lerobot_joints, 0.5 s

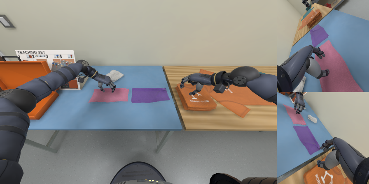R joints 92 86 -89 120 90 -43 2, 491 -299 164, 17 12 -98, 81 54 21, 43, tips 15 18 124, 24 76 126, 6 76 126, -10 40 66, -22 39 60. L joints 82 36 -88 59 122 -72 -76, 619 193 54, 0 -2 -100, 2 100 -2, 49, tips 15 -15 124, 24 -79 126, 6 -79 125, -10 -40 66, -22 -39 59. Torso joints 619. Base. Head -3 46. Camera 131 -4 531, 70 -4 -72, -5 -100 0
{"right_j1.pos": 92.1, "right_j2.pos": 85.5, "right_j3.pos": -89.4, "right_j4.pos": 120.5, "right_j5.pos": 90.3, "right_j6.pos": -43.0, "right_j7.pos": 1.9, "right_grip.pos": 45, "right_thumb_x.pos": 14.7, "right_thumb_y.pos": 17.9, "right_thumb_z.pos": 124.2, "right_index_x.pos": 23.7, "right_index_y.pos": 76.2, "right_index_z.pos": 125.6, "right_middle_x.pos": 6.5, "right_middle_y.pos": 76.0, "right_middle_z.pos": 125.6, "right_ring_x.pos": -10.3, "right_ring_y.pos": 39.8, "right_ring_z.pos": 66.2, "right_little_x.pos": -21.5, "right_little_y.pos": 39.4, "right_little_z.pos": 59.9, "left_j1.pos": 81.6, "left_j2.pos": 36.2, "left_j3.pos": -87.6, "left_j4.pos": 59.4, "left_j5.pos": 122.3, "left_j6.pos": -72.2, "left_j7.pos": -75.9, "left_grip.pos": 51, "left_thumb_x.pos": 15.0, "left_thumb_y.pos": -14.5, "left_thumb_z.pos": 124.2, "left_index_x.pos": 23.9, "left_index_y.pos": -78.8, "left_index_z.pos": 125.5, "left_middle_x.pos": 6.3, "left_middle_y.pos": -78.9, "left_middle_z.pos": 125.3, "left_ring_x.pos": -9.7, "left_ring_y.pos": -40.2, "left_ring_z.pos": 66.1, "left_little_x.pos": -21.6, "left_little_y.pos": -39.1, "left_little_z.pos": 59.2, "t1.pos": 618.5, "forward.pos": 0.0, "left.pos": 0.0, "turn_left.pos": 0.0, "pan.pos": -2.9, "tilt.pos": 45.8}

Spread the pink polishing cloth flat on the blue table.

{"right_j1.pos": 92.0, "right_j2.pos": 85.6, "right_j3.pos": -89.5, "right_j4.pos": 120.5, "right_j5.pos": 90.4, "right_j6.pos": -43.0, "right_j7.pos": 1.8, "right_grip.pos": 45, "right_thumb_x.pos": 14.8, "right_thumb_y.pos": 17.9, "right_thumb_z.pos": 124.2, "right_index_x.pos": 23.7, "right_index_y.pos": 76.3, "right_index_z.pos": 125.6, "right_middle_x.pos": 6.4, "right_middle_y.pos": 76.1, "right_middle_z.pos": 125.6, "right_ring_x.pos": -10.4, "right_ring_y.pos": 39.8, "right_ring_z.pos": 65.5, "right_little_x.pos": -21.3, "right_little_y.pos": 39.4, "right_little_z.pos": 60.0, "left_j1.pos": 77.8, "left_j2.pos": 34.1, "left_j3.pos": -86.9, "left_j4.pos": 56.5, "left_j5.pos": 121.2, "left_j6.pos": -70.0, "left_j7.pos": -78.4, "left_grip.pos": 52, "left_thumb_x.pos": 15.1, "left_thumb_y.pos": -14.1, "left_thumb_z.pos": 124.2, "left_index_x.pos": 23.9, "left_index_y.pos": -78.5, "left_index_z.pos": 125.5, "left_middle_x.pos": 6.2, "left_middle_y.pos": -78.8, "left_middle_z.pos": 125.3, "left_ring_x.pos": -9.7, "left_ring_y.pos": -40.3, "left_ring_z.pos": 66.2, "left_little_x.pos": -21.3, "left_little_y.pos": -39.6, "left_little_z.pos": 58.9, "t1.pos": 618.6, "forward.pos": -0.1, "left.pos": 0.0, "turn_left.pos": 0.0, "pan.pos": -2.9, "tilt.pos": 45.8}
